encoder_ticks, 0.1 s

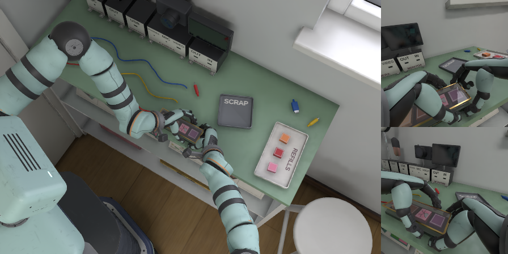R joints 83 56 -90 101 62 -19 84, 542 -44 814, -18 58 -80, 96 30 0, 36, tips 13 6 104, 13 73 106, 5 37 62. L joints 120 29 -130 110 35 -57 -160, 534 -17 825, 17 -56 -81, -96 -30 0, 57, tips 13 -4 105, 18 -74 105, 4 -74 105. Torso joints 182. Camera 245 -338 1989, 24 26 -93, 74 -67 0
2990,2687,1021,3193,2757,1827,3005,36,13,6,104,13,73,106,5,37,62,3417,2372,570,3299,2448,1404,228,57,13,-4,105,18,-74,105,4,-74,105,182

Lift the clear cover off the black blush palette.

2984,2686,1025,3192,2751,1826,3007,15,13,17,104,13,62,106,5,37,63,3416,2369,570,3296,2449,1402,229,32,13,-14,105,18,-63,105,4,-62,105,182
